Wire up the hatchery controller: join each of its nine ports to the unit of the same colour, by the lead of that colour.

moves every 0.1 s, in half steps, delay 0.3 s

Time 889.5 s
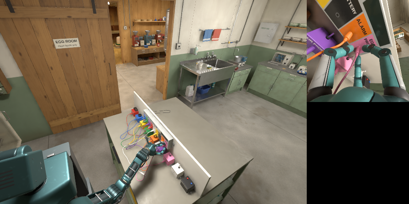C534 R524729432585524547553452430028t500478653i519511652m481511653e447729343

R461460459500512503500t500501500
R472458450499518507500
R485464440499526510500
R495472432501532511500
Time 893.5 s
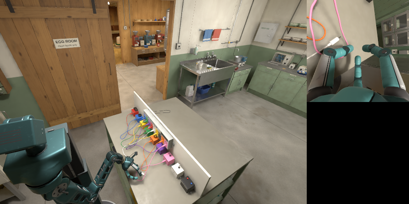C534 R477752392571557458480459411028t500478653i519511652m480511653e402748355

B478500498
hold
hold
hold
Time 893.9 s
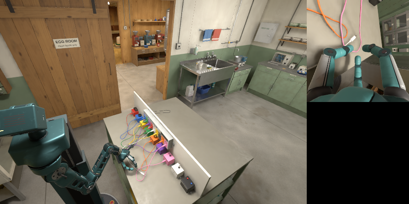C534 R470752405570557457479459411028t500478653i519511652m480511653e395748366

hold
hold
B500500500
hold
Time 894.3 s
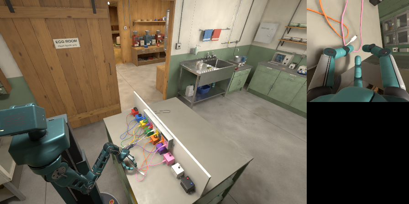C534 R470753404570557457479459411028t500478653i519511652m480511653e394748368

hold
hold
hold
hold
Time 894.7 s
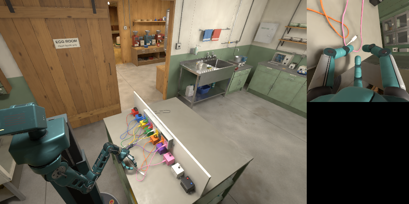C534 R470752405570557457479459411028t500478653i519511652m480511653e394748368

R510506498
R523512491500502500500
R538520483500504500500
R548528481500504500500
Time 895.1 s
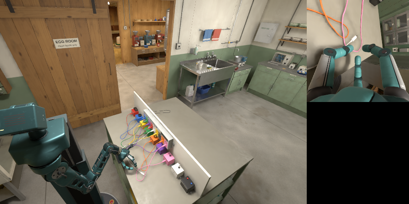C534 R470753405570557457479459411028t500478653i519511652m480511653e394748368

R554532480500504500500
R550530482500504500500
R536528486
R523526488
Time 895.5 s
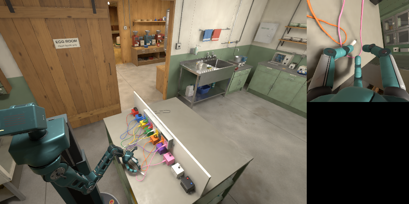C534 R480758401569557455476459412028t500478653i519511652m480511653e397748367

R512520492500500500500
R504514495
R501512498
R500512500t500503500i498499500m503498500
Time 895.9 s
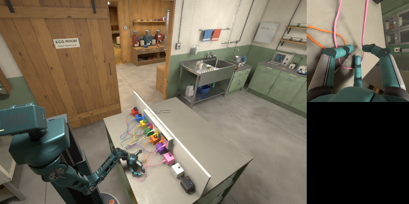C534 R486764398568557454475459412028t500478653i519511652m480511653e398748366

R500510500t500509500i493496500m508496500
R498510499t500502499i498499499m503499499
R500510500t500504499i494497498m505497498
R500508500t500503499i494497498m505497498
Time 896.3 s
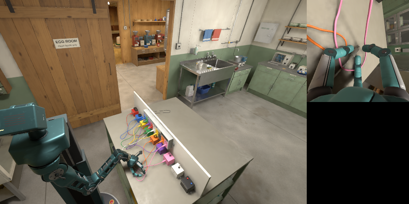C534 R486766398568557454475459412021t500482653i517510653m483510653e398748366

hold
hold
hold
R498504499
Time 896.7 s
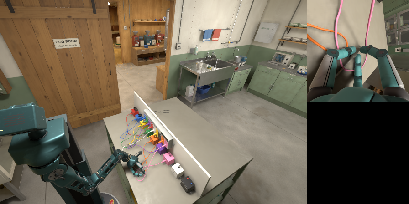C534 R486766398568557454475459412011t500486652i511506651m487507652e398748366

R498502499
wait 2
R500500500t500503499i499499500m504497498
R500498500
R500494500t500504499m505497498
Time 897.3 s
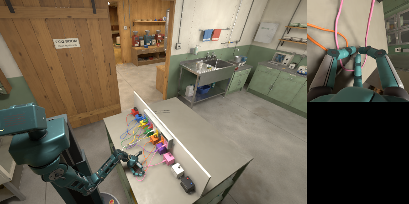C534 R486766398568557454475459412010t500486652i509505650m487507652e398748366

R499490502t500503499i501500500m504498499
R495486503
R490484505
R490480505i499500500
R492476506
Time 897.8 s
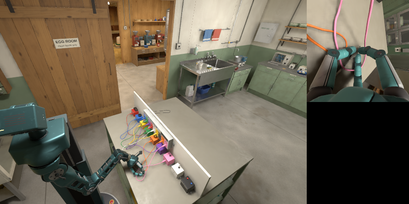C534 R486765398568557454475459412010t500486652i509505650m487507652e398748366

R492466506
R492452506
R496442502
R504442498500496500500
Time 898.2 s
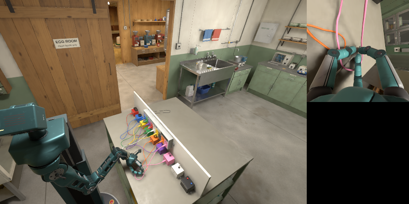C534 R484760400568557454475459412010t500486652i509505650m487507653e399747368

R516450490500488500500
R528462482500480500500
R540476474500472500500
R547484469500466500500
